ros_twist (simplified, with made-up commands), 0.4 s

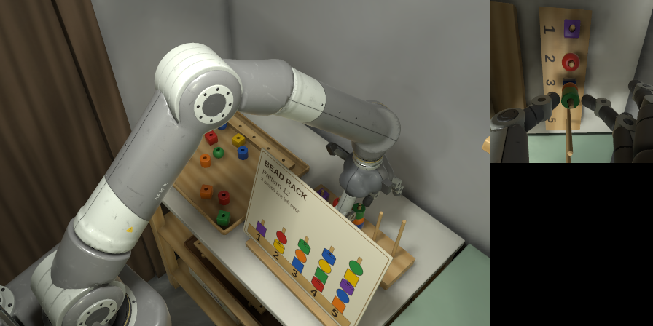R 639 -184 119, 5 -1 -100, 99 -12 5, 34, tips 0 -31 175, 30 97 175, 0 27 178, -30 96 175. Base. Camera -20 -485 1116, 45 45 -77, 67 -74 -5

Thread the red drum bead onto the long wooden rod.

twist: {linear: {x: 0.008, y: 0.017, z: 0.036}, angular: {x: 0.00, y: 0.00, z: 0.00}}
gripper: {position: 0.046}
thumb: {thumb_x: 0.000, thumb_y: 0.003, thumb_z: 0.000}
index: {index_x: 0.000, index_y: 0.049, index_z: -0.033}
middle: {middle_x: 0.000, middle_y: 0.000, middle_z: 0.000}
ring: {ring_x: 0.000, ring_y: 0.050, ring_z: -0.033}
cmd_vel: {linear: {x: 0.000, y: 0.000}, angular: {z: 0.000}}
